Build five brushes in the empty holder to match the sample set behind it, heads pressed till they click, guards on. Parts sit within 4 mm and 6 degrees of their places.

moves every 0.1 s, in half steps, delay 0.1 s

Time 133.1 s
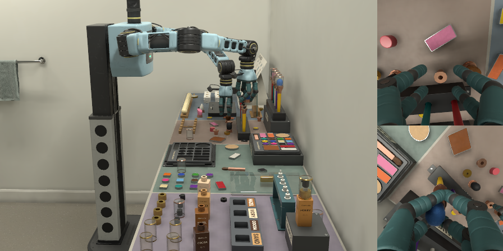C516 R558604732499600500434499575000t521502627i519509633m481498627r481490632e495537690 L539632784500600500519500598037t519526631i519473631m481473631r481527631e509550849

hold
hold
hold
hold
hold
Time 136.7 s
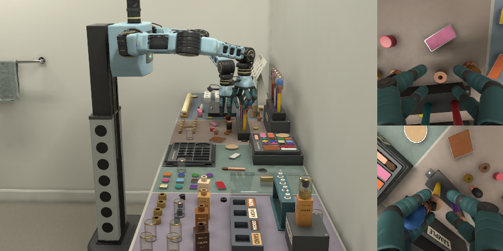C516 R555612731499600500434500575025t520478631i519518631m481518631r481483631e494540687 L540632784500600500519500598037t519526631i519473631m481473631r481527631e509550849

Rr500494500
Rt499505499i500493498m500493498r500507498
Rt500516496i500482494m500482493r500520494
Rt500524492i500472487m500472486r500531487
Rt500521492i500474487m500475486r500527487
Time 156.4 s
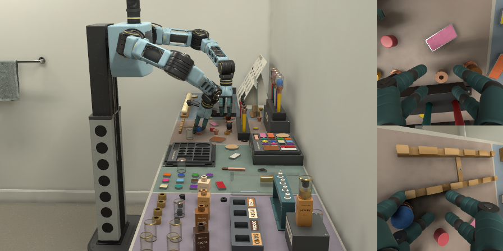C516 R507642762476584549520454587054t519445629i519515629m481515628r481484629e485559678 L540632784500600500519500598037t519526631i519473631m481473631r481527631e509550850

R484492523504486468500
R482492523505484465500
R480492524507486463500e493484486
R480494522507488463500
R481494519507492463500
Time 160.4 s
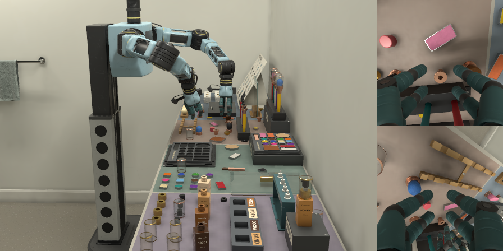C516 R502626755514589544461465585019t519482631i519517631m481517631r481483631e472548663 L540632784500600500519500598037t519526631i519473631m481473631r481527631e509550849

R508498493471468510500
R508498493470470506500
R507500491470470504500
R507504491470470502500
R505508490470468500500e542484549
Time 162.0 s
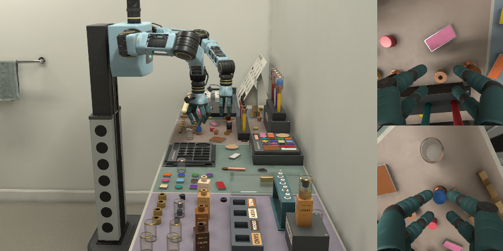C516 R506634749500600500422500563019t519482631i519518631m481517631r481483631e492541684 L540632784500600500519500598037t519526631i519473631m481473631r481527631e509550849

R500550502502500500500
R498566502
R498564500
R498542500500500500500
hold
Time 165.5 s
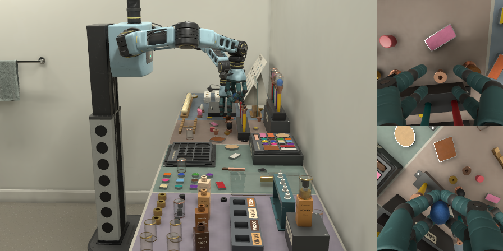C516 R549604737498600501432498573000t519495631i519507632m481506631r481493631e493532687 L540632784500600500519500598037t519526631i519473631m481473631r481527631e509549849

R551494490500504496500
hold
hold
hold
hold
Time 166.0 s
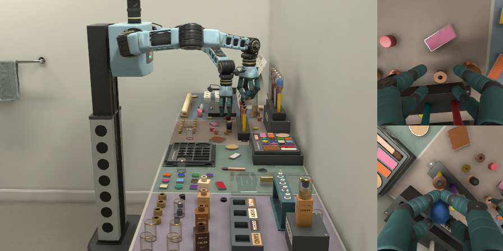C516 R560602734499600501434499575000t519495631i519507632m481506631r481493631e496534693 L540632784500600500519500598037t519526631i519473631m481473631r481527631e509549849

hold
R481516483498500498500t499514494i500479489m500482490r500519490
R466532472t499520489i500470481m500473482r500529482
R466538472498500498500t499521487i500468478m500471480r500530480
R479532484
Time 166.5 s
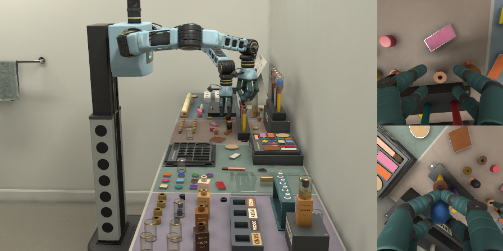C516 R558604732500600500434500575000t519496631i519507632m481506631r481493631e495534690 L540632784499600500519500598037t519526631i519473631m481473631r481527631e509549849

R492524495e502508502
R498520502e505506508
R498520504e505508508
R498526500e505510508
R498532498
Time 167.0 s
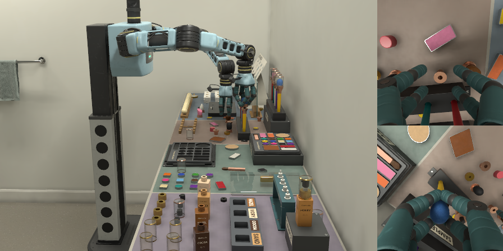C516 R555609731501600500434501575000t520496630i519506631m481504630r481494631e494535688 L539632784500600500519500598037t519526631i519473631m481473631r481527631e509549849

R500538498
R500542498i500469479m500475483
R500542498
hold
R504502498500500500500i500470480 L504502498
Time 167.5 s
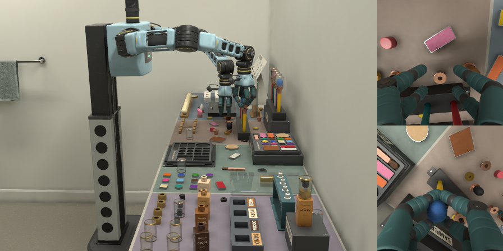C516 R555610731502600500434501575000t521495631i519505630m481500627r481494630e494536688 L539632785500600500519500598037t519526631i519473631m481473631r481527631e509550849

hold
hold
hold
hold
hold
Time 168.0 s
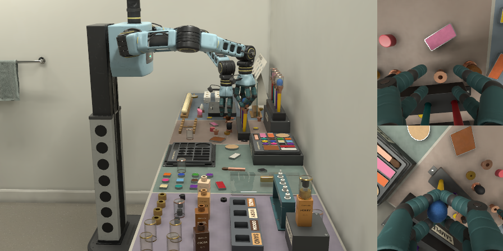C516 R556610731502600500434501575000t520496630i519505631m481501628r481495630e494536688 L540633784499600500519500598037t519526631i519473631m481473631r481527631e509550849

R498504500t498520488r500528481
R498502500t498519488i500471479m500477483r500527481
hold
Rm500476483
Ri500470479r500528481
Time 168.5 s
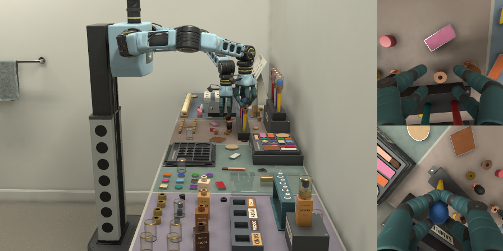C516 R556610731502600500434501575000t520496630i519506631m481502628r481494630e494535688 L540632784500600500519500598037t519526631i519473631m481473631r481527631e509550849

Rt498519489i500470480
Rt498520489i500469480m500476484r500529481
hold
hold
hold
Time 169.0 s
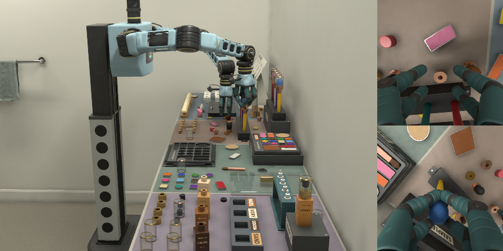C516 R556610731502600500434501575000t520496630i519506631m481502628r481494630e494535688 L540632784500600500519500598037t519526631i519473631m481473631r481527631e509549849

Ri500469479
R498504500500500502500
R496512498
R494518498500500504500
R494518498
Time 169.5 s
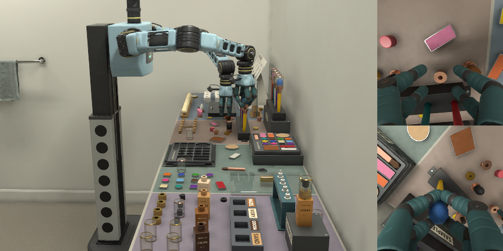C516 R556610731501600500434501575000t520496630i519506631m481502628r481494631e494536688 L539632784500600500519500598037t519526631i519473631m481473631r481527631e509549849

hold
hold
hold
hold
R498510498502500502500
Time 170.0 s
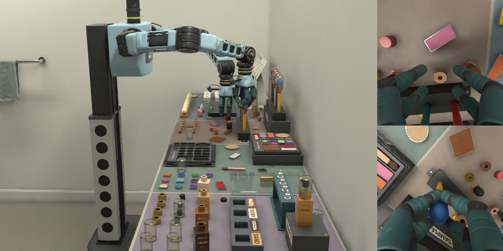C516 R556611730500600500434500575000t520496630i519506631m481501628r481493631e494536688 L539632784500600500519500598037t519526631i519473631m481473631r481527631e509550849

R498514498510500501500
R498516496518500503500
R500516498509500511500
R500516500492498521500
R498516504475498510500
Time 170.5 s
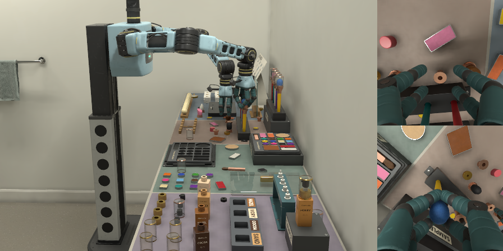C516 R556611730499600507434494575000t520497630i519506631m481501628r481493631e494538687 L539632784500600500519500598037t519526631i519473631m481473631r481527631e509550849

R496516506469498492500e512482531
R492514503484500475500
R492514497506500471500
R493514492515500489500
R498514494513500509500
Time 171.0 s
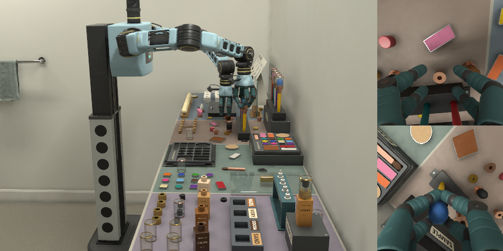C516 R556611731505600495434507575000t520497630i519506631m481501628r481492631e495535689 L539632785500600499519501598037t519526631i519473631m481473631r481527631e509550849

R502518498505500516500
R500524502
R498528502
R498530498
hold
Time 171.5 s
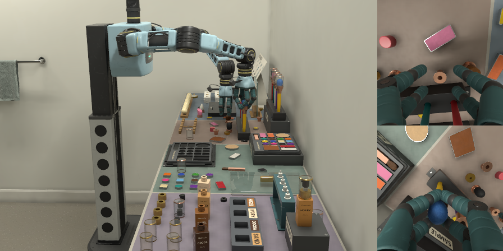C516 R555612731500600500434500575000t520497630i519506631m481501628r481492631e495537689 L539632785500600500519500598037t519526631i519473631m481473631r481527631e509550849

hold
R500520498
R500514498
R500508498
R498502498
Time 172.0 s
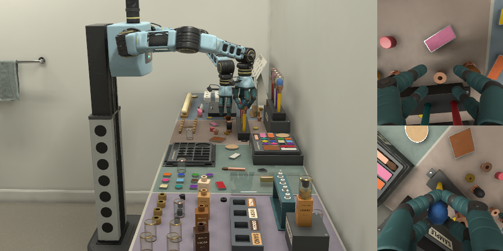C516 R555612731500600499434500575000t520497630i519506631m481501628r481492631e495537689 L539632784500600500519500598037t519526631i519473631m481473631r481527631e509550849

R498500498
hold
hold
hold
R496500500
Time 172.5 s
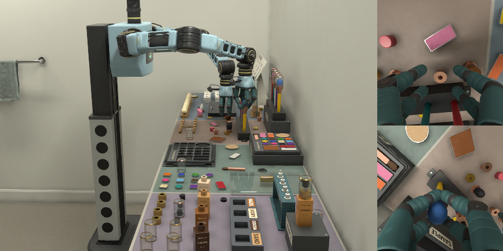C516 R556612730500600500434500575000t520497630i519506631m481501628r481492631e495536688 L540632784500600500519500598037t519526631i519473631m481473631r481527631e509550849

R498496500i500469480m500477485
R498496500t499511493i500479487m500486491r500522487
Rt499496499i500498497m500504500r500504496
Rt499485501i500512500m500517503r500490500
Rt499485501i500514500m500518503r500488500
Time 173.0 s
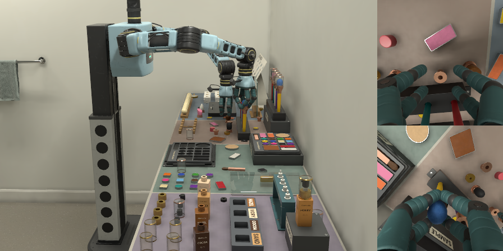C516 R556612730500600500434500575000t520494630i519506630m481503628r481491631e494536688 L540632784500600500519500598037t519526631i519473631m481473631r481527631e509550849

Rt499487501i500513501r500488500
Rt499491500r500490500
Rt499497500r500496500
Rt499500500r500499500
Rr500501500
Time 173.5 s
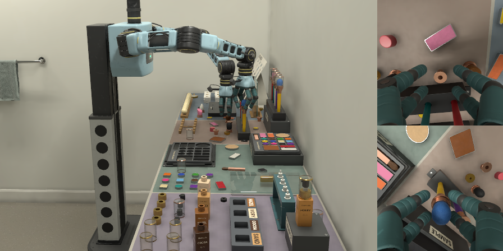C516 R556611730500600500434500575025t519478631i519520631m481520631r481479631e494536688 L540632784500600500519500598037t519526631i519473631m481473631r481527631e509549849

hold
hold
hold
L498524502
L498548502
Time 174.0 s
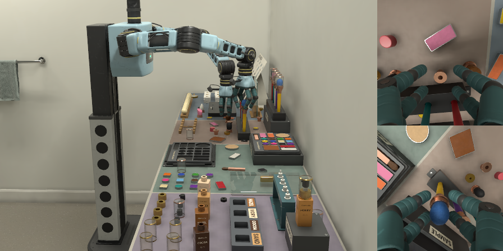C516 R556611730500600500434500575024t518480631i519520631m481520631r481479631e494536688 L540632784500600500519500598037t519526631i519473631m481473631r481527631e509550849

L498560502
L498556502
L496536502
L496518500500500498500
hold
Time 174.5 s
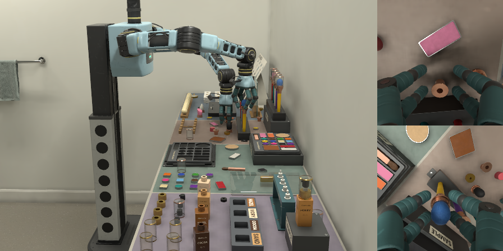C516 R556611730500600500434500575024t518480631i519520631m481520631r481479631e494536688 L540643784499600500519500598037t519526631i519473631m481473631r481527631e509555847

Lt500496500i500504500m500505500r500495500
hold
Lt500496500i500504500
Lt500496500i500504500m500504500r500496500
Lt500498499m500504499r500497499
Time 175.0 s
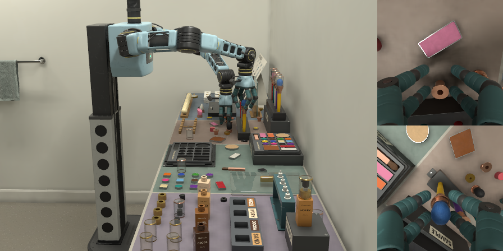C516 R556611730500600500434500575024t518480631i519520631m481520631r481479631e494536688 L540644784500600500519500598030t519522631i519477631m481478631r481522631e509556847

Lt500495499i500508498m500509498r500491498
Lt500499500i500501500m500502500r500498500
Lt500497500i500505499m500506499r500494499
Lt500495499i500508498m500511497r500489497
Lt500501501i500498501m500500501r500499500
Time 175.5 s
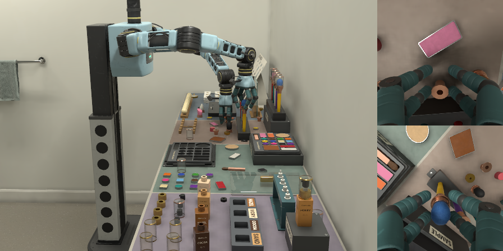C516 R556611730500600500434500575024t518480631i519520631m481520631r481479631e494536688 L540643784500600500519500598018t519517630i519484630m481480631r481520631e509556847

Lm500499500
Lr500501500
Li500497501
R498482500t500494500i500507500m500507500r500494500 L498478502
R498454500 L498444500m500501500r500499500e505468508
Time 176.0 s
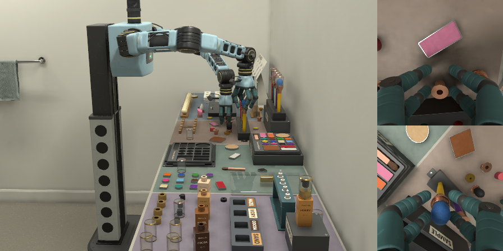C516 R556611730500600500434500575024t518480631i519520631m481520631r481479631e494536688 L540643784500600500519500598023t519520631i519480631m481479631r481521631e509556847

R496436502502500500500 L500408500e505452514
R492438505502500498500 L502382498e505440514
R477456518506500494500i500501500m500501500 L512370493e503442510
R457476537507498489500 L523368486500500502500e506444494
R436500555511498485500 L538376477m500502500e506454471
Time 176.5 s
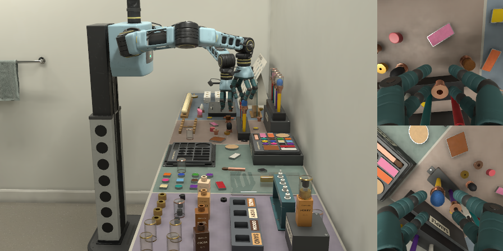C516 R554601732502600502434500575037t518474631i519527631m481527631r481474631e493532686 L541622784500600500519500598024t519520631i519480631m481479631r481521631e509546850

R419528564513498483500e477496466 L556390468r500498500e506462447
R414556561517500481500e478510468 L565418459500502502500e509478431
R420578552518500479500 L569452457500502500500m500502499e504492419
R427596542518502479500 L553480464498502498500
R436606533519502481500 L532494478
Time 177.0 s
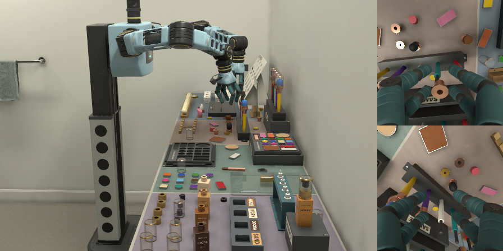C516 R538610744517598511434503575037t518474631i519527631m481527631r481474631e488531679 L554603776499600500520501598024t519520631i519480631m481479631r481521631e511538840

R442604528519502485500
R452590526515500491500 Lr500498499
R463566521512500495500
R479536512
Lr500498499
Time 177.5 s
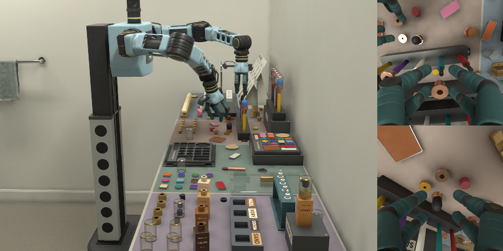C516 R528630750526594522435500576037t518474631i519527631m481527631r481473631e487543676 L557603774500600499520501598024t519520631i519480631m481480631r481521631e511539835

hold
hold
hold
L486502507502500500500r500497500
L477508510m500502500
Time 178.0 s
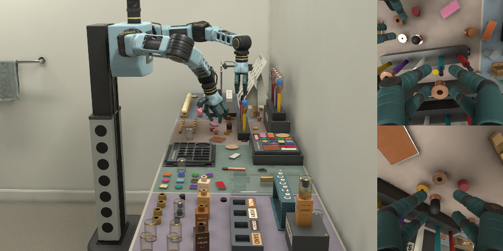C516 R528630750526594523435499576037t518474631i519527631m481527631r481473631e486543676 L556603774500600499520501598024t519520631i519480631m481479631r481520631e511539836

L479516510
L486524505
L494534502m500503499
L496542502r500498499
L498544502
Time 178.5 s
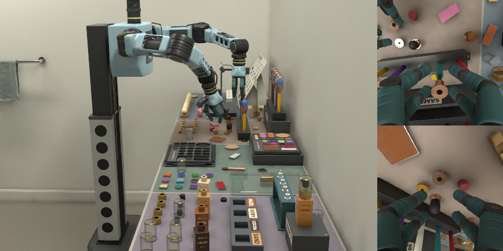C516 R528630750526594523435500576037t518474631i519527631m481527631r481473631e486543676 L554609775500600500520500598024t519520631i519480631m481479631r481520631e511541837

L498540502t500506500i500495500m500498499r500503499
L498526502i500494500m500496499r500505499
Lm500495500r500506500
Lr500504500
hold
